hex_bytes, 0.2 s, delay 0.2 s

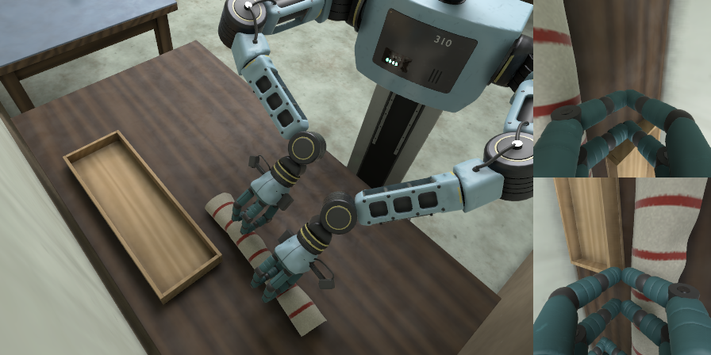R -14 738 411, -57 72 -40, 59 70 41, 0, tips 19 -7 130, 19 7 129, -19 5 129, -19 -7 132. L 33 750 267, -59 69 -42, -56 -73 -40, 0, tips 19 7 131, 19 -1 128, -19 0 127, -19 7 133. Base. Camera 818, 4 81 59, 100 -5 0

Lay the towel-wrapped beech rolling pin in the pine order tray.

6DD8627BF64B81481751980078E7ED8008537F78008587F88007AD7F38F47096478BC85E768BB680087A81080076981C80076B81B8008AE82B800800800
